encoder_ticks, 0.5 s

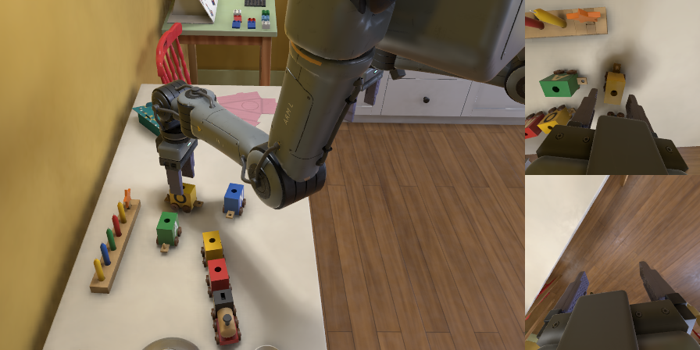R joints -24 14 -12 123 53 -99 -36, 267 -287 166, 0 0 -100, 0 -100 0, 94. L joints 9 -3 -16 76 12 -86 28, 466 131 82, -1 0 -100, 39 -92 0, 54. Torso joints 595. Base. Camera -202 679 800, 48 -60 -64, -77 -64 2
1770,2206,1916,3443,2652,917,1635,94,2147,2009,1867,2916,2180,1068,2366,54,595,0,0,2048

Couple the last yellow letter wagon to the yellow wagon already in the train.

1770,2205,1916,3443,2652,917,1635,94,2152,2004,1870,2910,2187,1075,2375,54,595,0,0,2048
